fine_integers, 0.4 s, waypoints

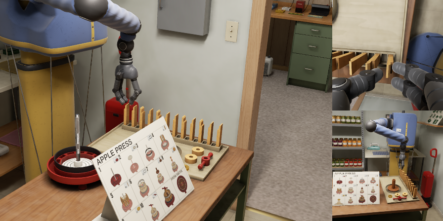R 462 8 151, 5 2 -100, -96 -26 -5, 15, tips 0 -20 176, 15 18 178, -15 18 178. Camera 1908 -1497 948, -58 72 -37, 77 64 5
46191,814,15099,-24565,18867,-462,1508,0,-1986,17623,1517,1765,17788,-1517,1779,17799

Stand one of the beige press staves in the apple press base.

46069,796,13020,-24567,18821,-385,1509,0,-2023,17660,1517,1767,17802,-1517,1765,17813
